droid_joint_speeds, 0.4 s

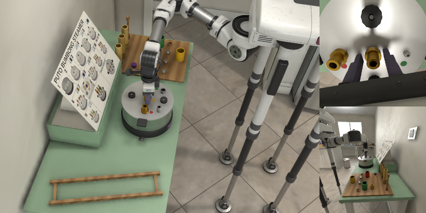R joints 35 99 -92 123 -83 84 77, 603 179 142, 0 0 -100, 18 -98 0, 42. Torso joints 626. Base. Camera 437 1314 1481, 6 -63 -77, -99 -16 5

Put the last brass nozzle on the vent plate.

[0.02, 0.02, 0.12, 0.00, 0.08, 0.07, -0.02, 0.62, 0.000, 0.000, 0.000, 0.000]
